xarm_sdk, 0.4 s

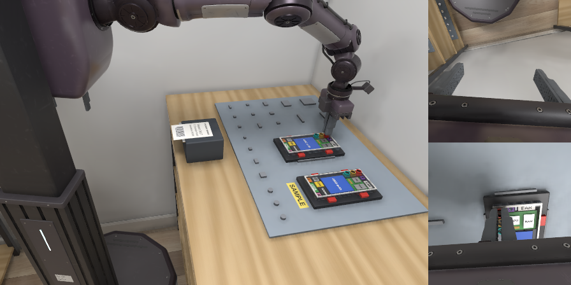R 238 -737 51, 0 0 -100, -96 -29 0, 5. L 281 122 51, 0 0 -100, 0 100 0, 110. Base. Camera -590 -437 588, 80 6 -60, 9 -100 2
right.set_servo_cartesian([237.6, -737.2, 50.5, 179.9, 0.1, -73.2])
right.set_gripper_position(35)
left.set_servo_cartesian([281.3, 121.7, 50.7, 179.9, -0.1, 180.0])
left.set_gripper_position(850)
base.move(0.0, 0.0, 0.0)

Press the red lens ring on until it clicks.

right.set_servo_cartesian([236.8, -737.5, 47.2, 179.9, 0.0, -73.2])
right.set_gripper_position(56)
left.set_servo_cartesian([281.4, 121.6, 50.7, 179.8, -0.1, 180.0])
